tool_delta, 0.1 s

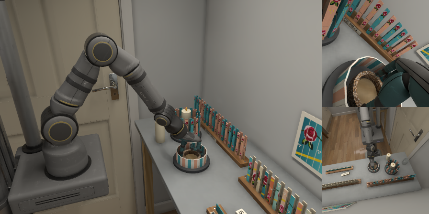R 108 598 826, 0 100 0, 99 0 13, 48, tips 13 -2 105, 13 79 107, 5 38 53. Base. Camera 634, -1 43 90, 100 2 0

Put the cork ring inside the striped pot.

R500500502500500500485t500512501i500490501m500500500 B500500500
